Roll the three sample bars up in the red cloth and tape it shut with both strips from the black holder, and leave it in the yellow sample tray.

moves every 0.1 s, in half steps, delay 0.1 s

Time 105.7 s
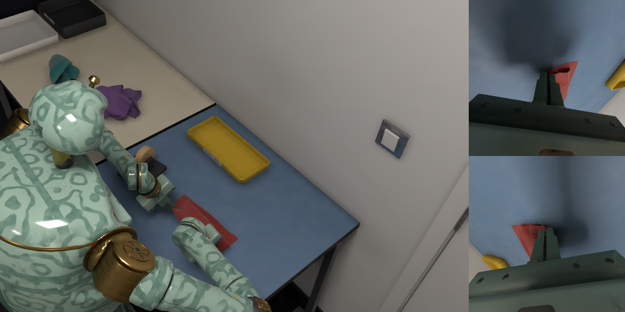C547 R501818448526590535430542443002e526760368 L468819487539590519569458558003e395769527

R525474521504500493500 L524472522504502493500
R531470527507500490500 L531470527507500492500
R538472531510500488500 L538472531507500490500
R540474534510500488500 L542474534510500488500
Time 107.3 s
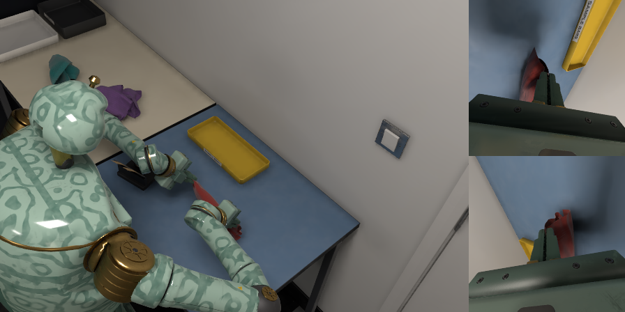C547 R518800462544576549441565452002e530753372 L485800502556576532559436549003e400762531

hold
hold
hold
hold
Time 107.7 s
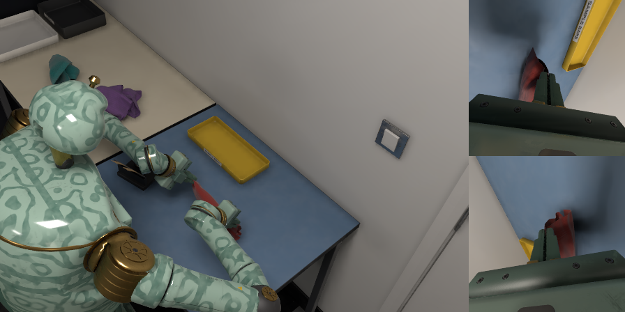C547 R518800462544576549441565452002e530754372 L485800502556576532559436549003e400762531

hold
hold
hold
hold
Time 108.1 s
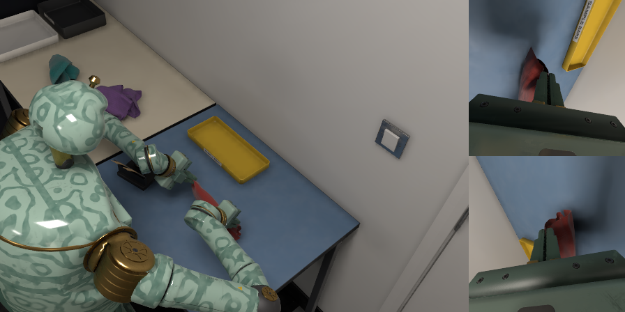C547 R518800462544576549441565452002e530754372 L485800502556576532559436549003e400762531

hold
R488504490 L488504490503498499500e501502498
R477508480503500499500 L478510478503498497500
R467514473503500497500 L468516469503498497500
